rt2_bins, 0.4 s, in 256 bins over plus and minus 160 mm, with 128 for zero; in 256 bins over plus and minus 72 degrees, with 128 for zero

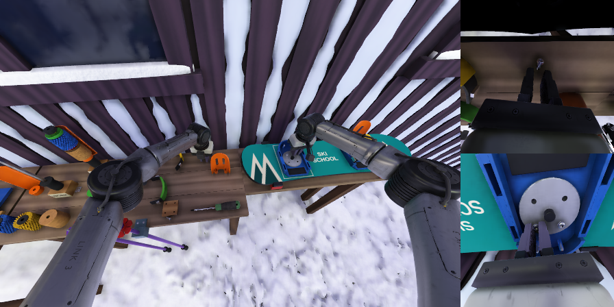R 627 -360 65, 0 1 -100, -9 100 1, 10. L 664 72 23, 0 -1 -100, -19 -98 1, 16. Base. Head -6 55. Camera 231 -8 661, 57 -6 -82, -11 -99 0

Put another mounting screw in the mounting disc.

0 128 128 128 128 128 128 254 128 128 121 128 128 128 212 128 128 128 128 128
